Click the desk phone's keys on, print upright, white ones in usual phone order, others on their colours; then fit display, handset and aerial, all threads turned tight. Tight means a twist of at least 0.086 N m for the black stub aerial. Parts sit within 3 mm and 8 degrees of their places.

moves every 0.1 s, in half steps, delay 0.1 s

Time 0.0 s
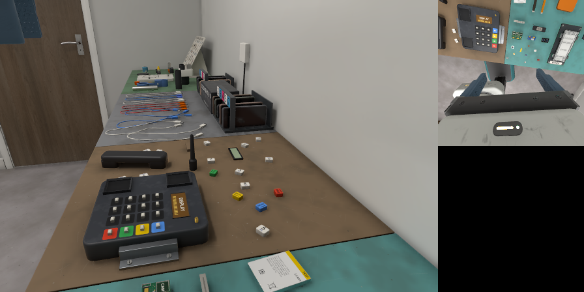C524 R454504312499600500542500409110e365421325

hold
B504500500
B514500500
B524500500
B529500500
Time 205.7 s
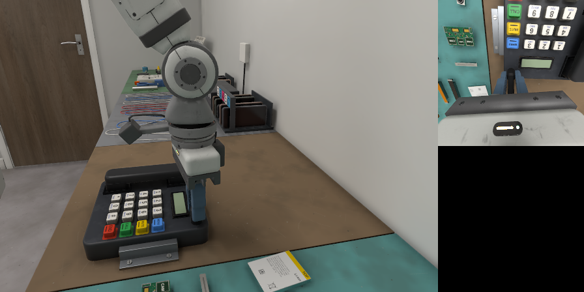C524 R487573343500600500467500595018e431440337

hold
R498500499500472500500
R498500499500426500500
R500500500500392500500
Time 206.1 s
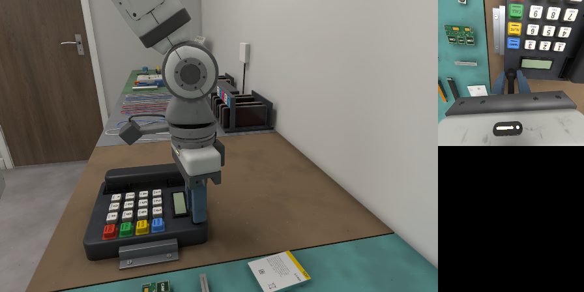C524 R486573343500600500460500592025e431440337

R500500500500382500500
R500500500500380500500
R500500500500380500500
R500498500500380500500
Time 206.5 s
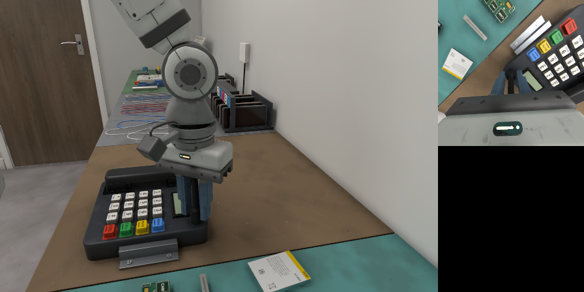C524 R486573343500600500405500532025e431440337

R500498500500380500500
R500500500500380500500
R500500500500380500500
R500500500500380500500
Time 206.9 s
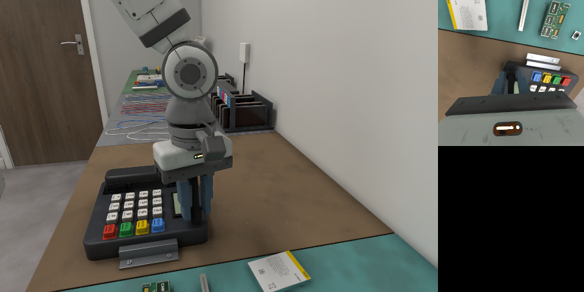C524 R486573343500600500423500437025e431440337

R500500500500380500500
R500500500500380500500
R500500500498380499500
R500500500499380497500
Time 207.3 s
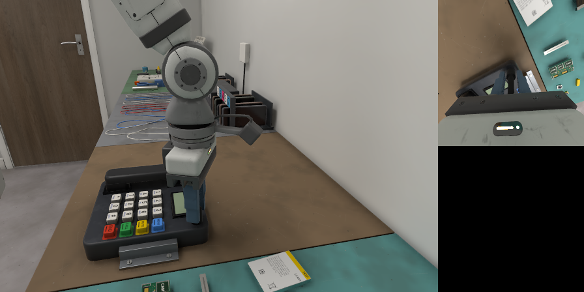C524 R487573343500600500501500400025e431440337

R500498500500380500500
R499498497500380500500
R500500500500380500500
R500500500498380499500
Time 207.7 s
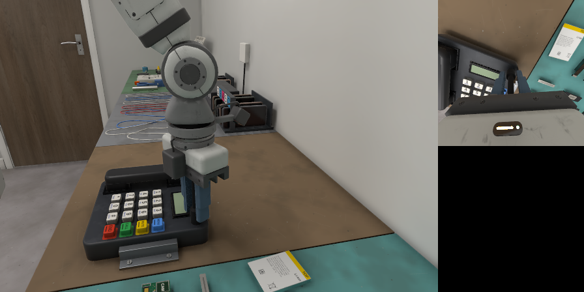C524 R487573343500600500571500430025e431440337

R500500500498380499500
R500500500500380500500
R500500500500380500500
R500500500498380499500
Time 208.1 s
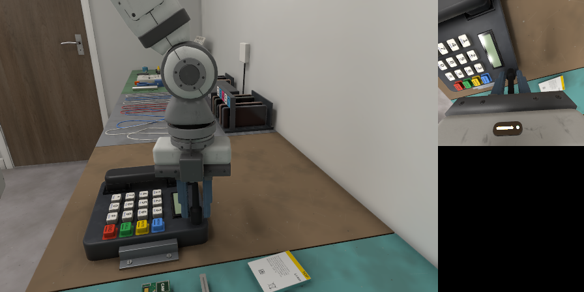C524 R487573343500600500597500522025e431440337

R498500499498380499500
R498498499500380500500
R500498500500380500500
R500500500500406500488
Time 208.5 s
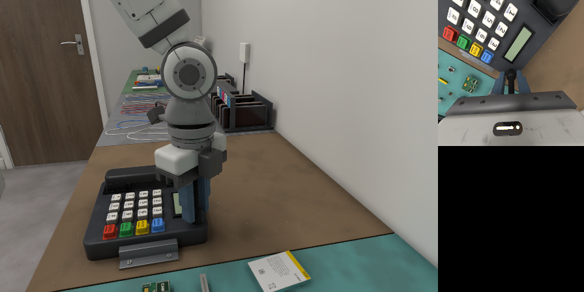C524 R486573343500600500544500590025e431440337

R500500500500454500500
R500500500500488500500
hold
hold
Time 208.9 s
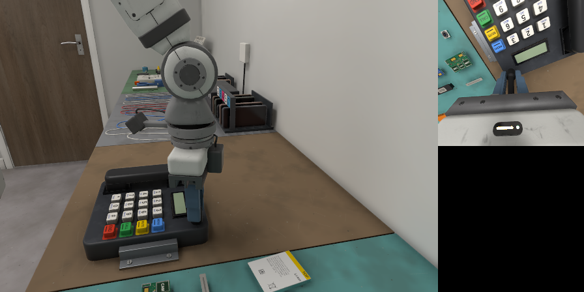C524 R486573343500600500513500599019e431440337

hold
R501500498500528500500
R501500498500574500490
R501500498500608500500
R501500498500620500500
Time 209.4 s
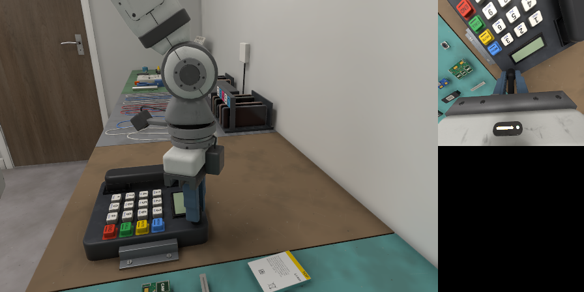C524 R486573343500600500547500588018e431440337

R501500498500620500500
R501500498500620500500
R501500498500622500500
R501500498501622498500
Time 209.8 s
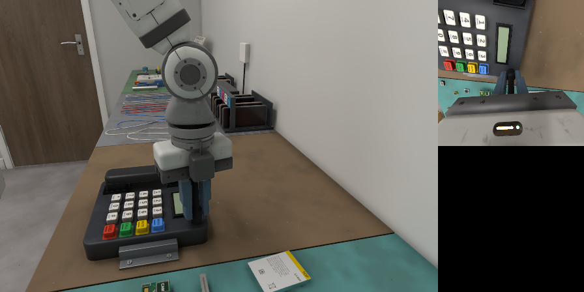C524 R486573343500600500595500530018e431440337

R501500498501620498500
R501500498503620499500
R501500498501622498500
R501500498501622498500
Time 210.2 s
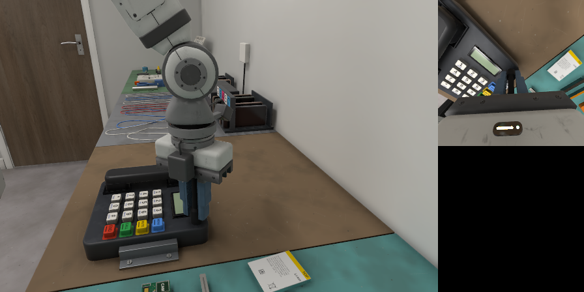C524 R486573343500600500576500435018e431440337

R501500498501620498500
R500500500501620498500
R500500500501620498500
R500500500501620498500
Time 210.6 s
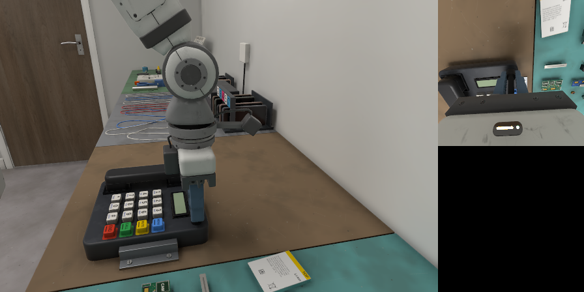C524 R487574343499600500508500400018e431440337

R500500500501620498500
R500500500501620498500
R500500500501620498500
R500500500501620498500
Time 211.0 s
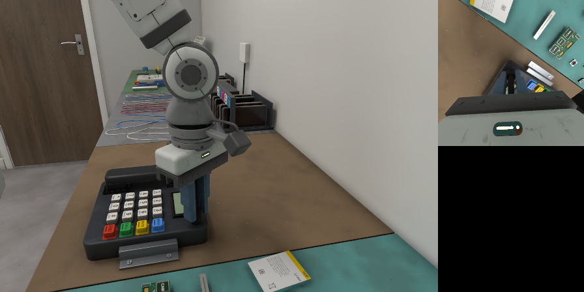C524 R486574343499600500427499432018e431440337

R500500500501620498500
R500500500501620498500
R500500500501620498500
R500500500501620498500
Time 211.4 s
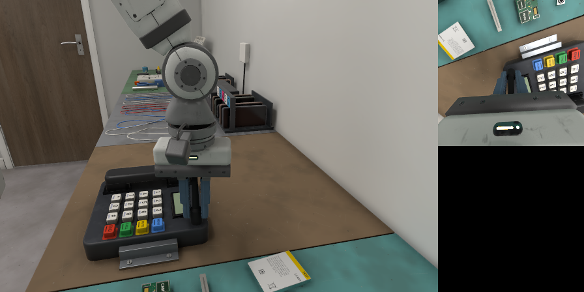C524 R486574343500600500403500525018e431440337

R500500500501620498500
R500500500501620498500
R500500500501594498500
R500500500500546500500
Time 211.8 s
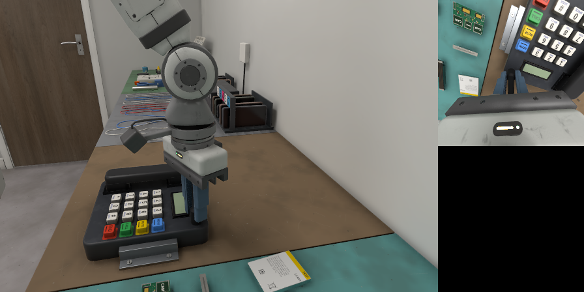C524 R486574343500600500449500586018e431440337

hold
hold
R500500500500500500510
R500500500500500500506
hold
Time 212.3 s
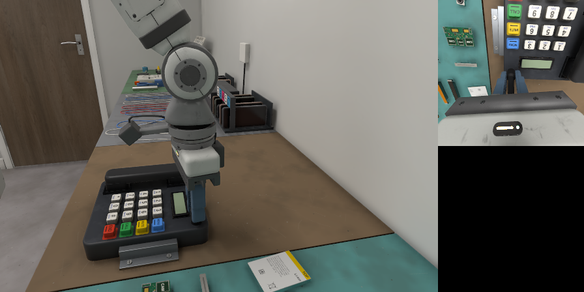C524 R486574343500600500467500595018e431440337

hold
R500500500501492498500
R500500500500454500500
R501498498500410500500
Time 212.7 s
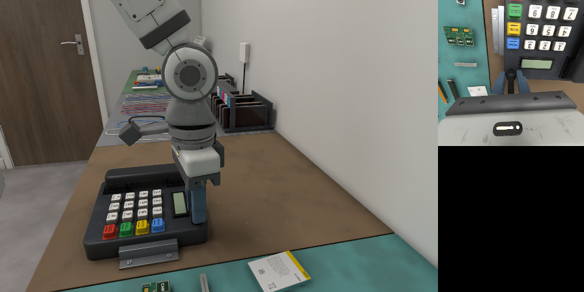C524 R486574343500600500461500592024e431440337

R500500500498390499500
R500500500498388499500
R500500500500386500500
R500500500500386500500
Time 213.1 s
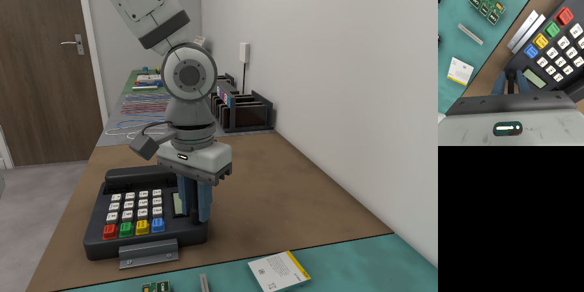C524 R487574343500600500407500536024e431440337

R498500499500388500500
R500498500500388500500
R500498500500386500500
R500500500498394499488
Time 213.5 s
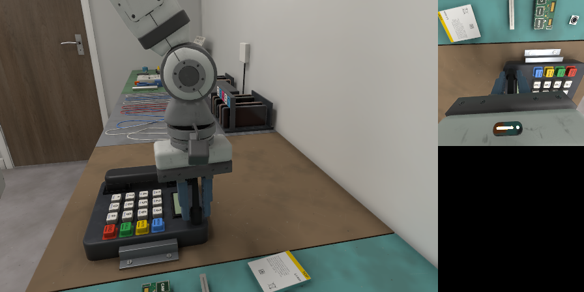C524 R486574343500600500407500464024e431440337

R500500500498434499500
R500500500500476500500
hold
R500500500500508500500
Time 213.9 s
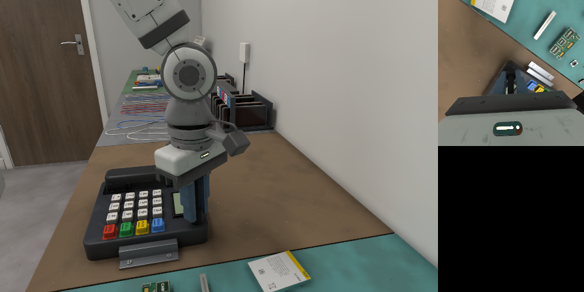C524 R486574343500600500436500423018e431440337

R500500500500546500500
R500500500502588501490
R500500500502610501500
R500500500502614501500
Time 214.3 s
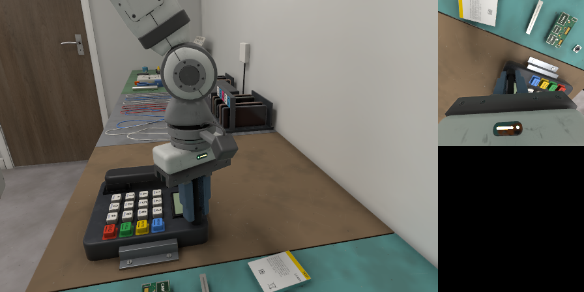C524 R486574343500600500409500458018e431440337

R500500500502614501500
R500500500502614501500
R500500500503612499500
R500500500503612499500
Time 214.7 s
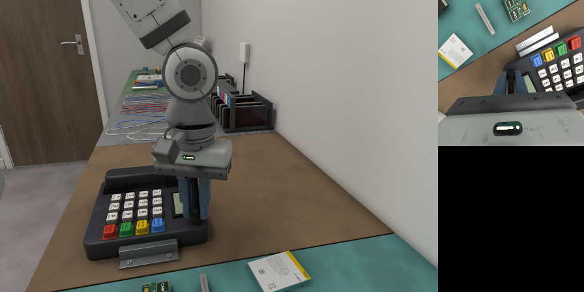C524 R486574343500600499408500540018e432440337

R500500500503614499500
R500500500503610499490
R500500500500572500490
R501500498500530500490
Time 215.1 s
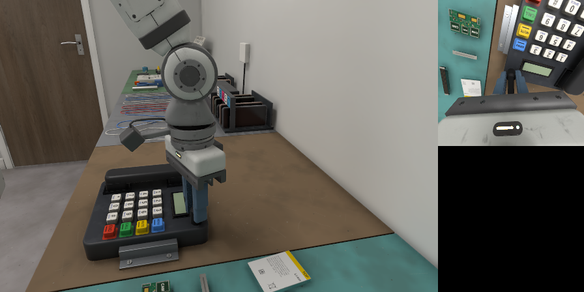C524 R486574343500600500461500592019e431440337

hold
hold
hold
hold
R500500500500504500518
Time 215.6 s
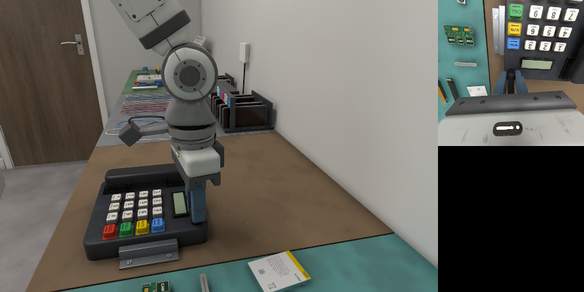C524 R486574343500600500465500594018e432440337

hold
hold
hold
R500492500500500500514
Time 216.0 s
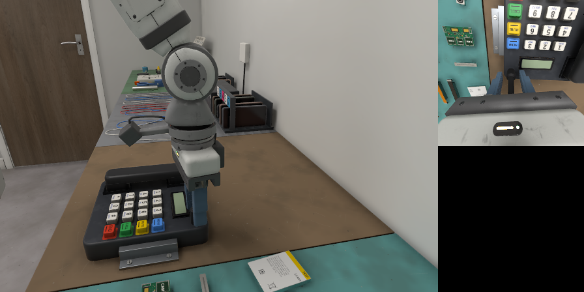C524 R486574343500600500467500594036e432440337

R500478500
R500456500
R500434500
R498420499
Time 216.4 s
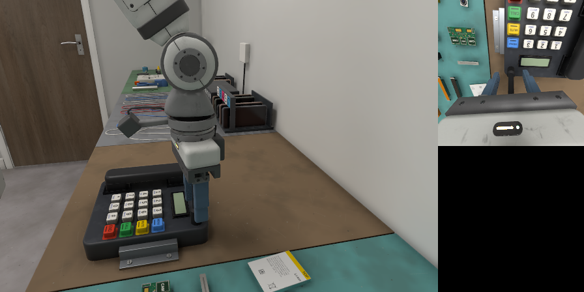C524 R487567343500600500467500594050e426436337

R498412499
R500414500
R500424500
R500442500
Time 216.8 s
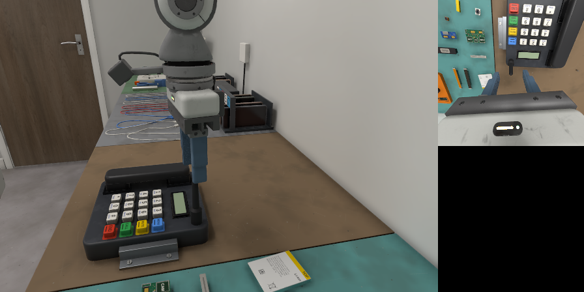C524 R486551343500600500467500594050e417431336

R500460500
R500476500
hold
hold
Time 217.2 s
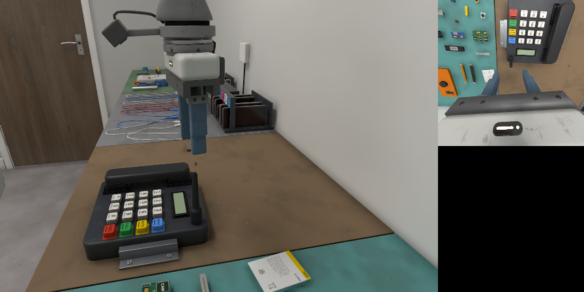C524 R486541343500600500467500594050e411429335

hold
hold
hold
hold
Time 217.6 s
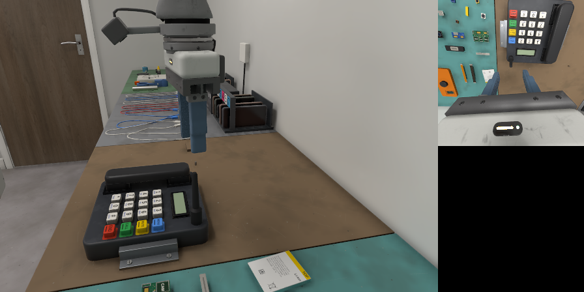C524 R486541343500600500467500594050e411429335

hold
hold
hold
hold
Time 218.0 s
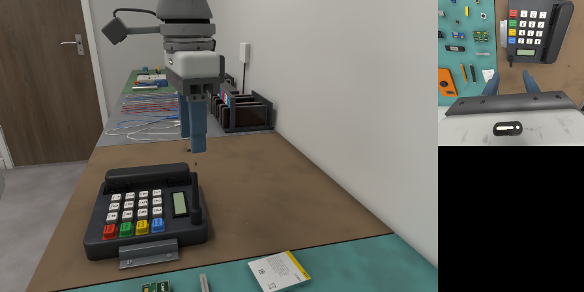C524 R486541343500600500467500594050e411429335

done
